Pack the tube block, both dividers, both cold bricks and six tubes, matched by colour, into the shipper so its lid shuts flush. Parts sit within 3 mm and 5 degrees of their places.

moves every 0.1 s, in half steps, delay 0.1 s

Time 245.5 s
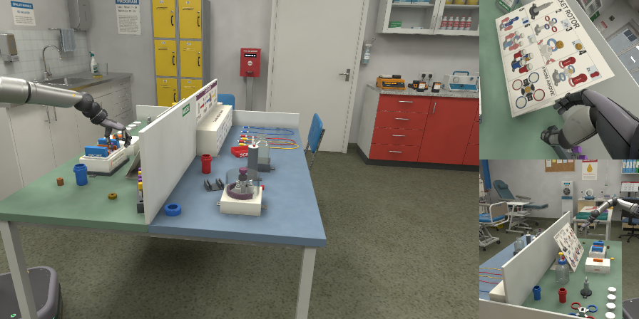C520 R390598561503600499592497539040t512513604i520566606m505566605r492534555e322535495

R539510453500512502500
R542514458502510502500
R544516465502510502500e510514508
R548520469500508502500
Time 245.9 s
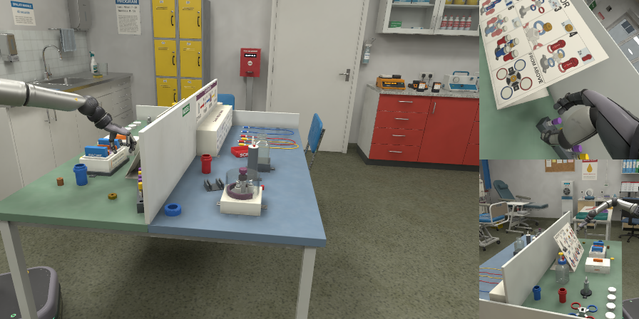C520 R398601553501600500595499533040t512513604i520566606m505566605r492534555e323537495

R551524474500508502500
R554526477500508500500
R555526481500508500500
R552526487500506500500
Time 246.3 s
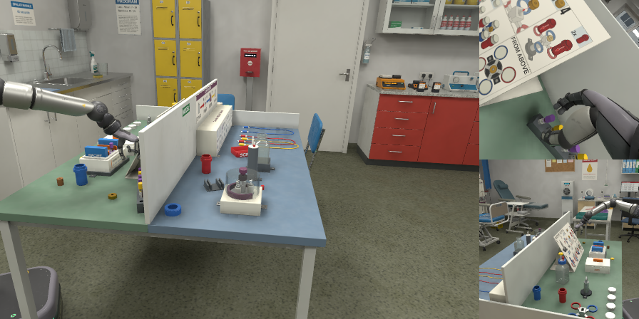C520 R407605549500600500596500528040t512513604i520566606m505566605r492534555e327538500

R544522493
R528514496500502500500
hold
hold
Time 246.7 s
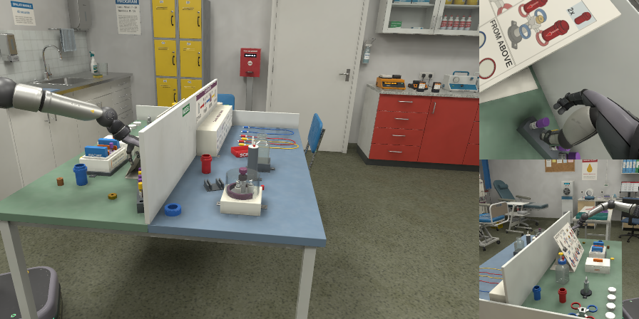C520 R413609547500600500596500526040t512513604i520566606m505566605r492534555e329540505

hold
hold
hold
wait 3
R496516501t500506500i500494500m500495500
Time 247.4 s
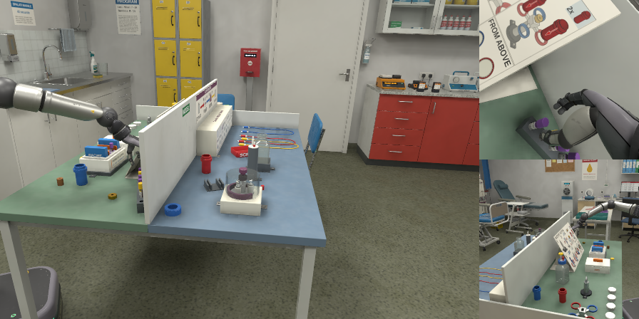C520 R413608547500600500596500526040t512513604i520566606m505566605r492534555e330540505

R496532501
R496542501i500494500m500495500
R498538502t500504500i500494500m500495500
R498524502t500504500i500494500m500495500
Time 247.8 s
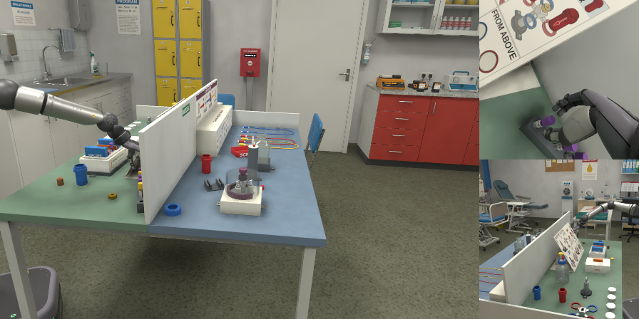C520 R413614547500600500596500526029t512518604i520560606m505561605r492534555e330542506

R498510502t500504500i500494500m500495500
Rt500504500i500494500m500495500
Rt500504500i500494500m500495500
Rt500504500i500494500m500495500
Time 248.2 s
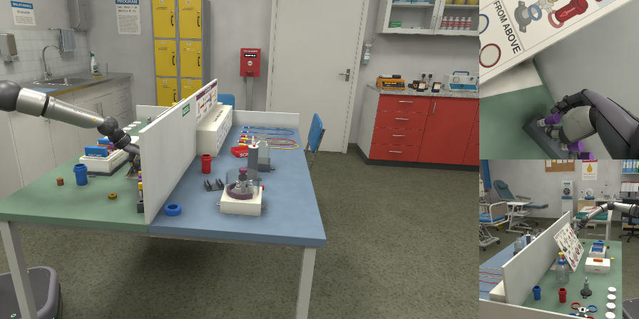C520 R413616547500600500597500526019t513523604i520553606m505555605r492534555e331543507

Rt500504500i500493500m500495500
Rt500505500i500493500m500495500
Rt500500499i500498499m500495500
Rm500495500
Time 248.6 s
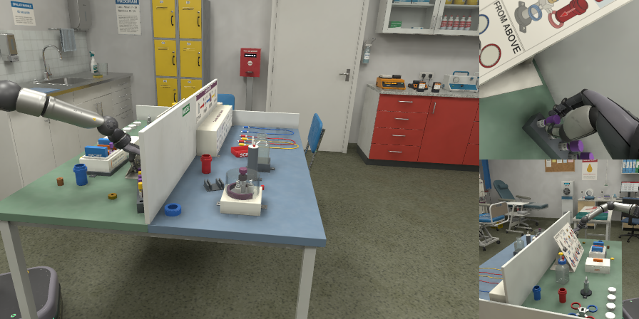C520 R413616547500600500596500526011t512525605i521547607m505549606r492534555e331543507

Rt501508498i499494498m500498499
Rt502516496i498491498m500497498r500500498
Rt502517496i498491498
Rt501514496m499495497r500500497
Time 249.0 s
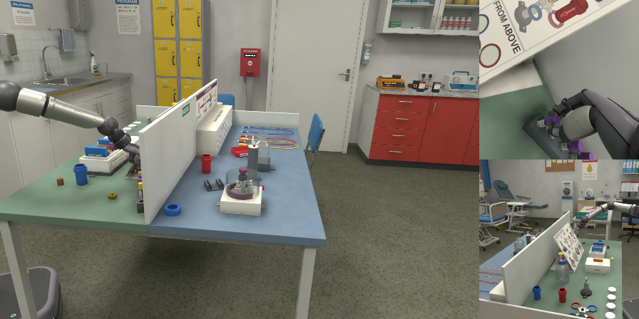C520 R413616547500600500596500526009t512526604i521546607m506549606r492534554e331543507

R498496500
R498478500r500500498
R498460502t502512496r500500498
R496446501
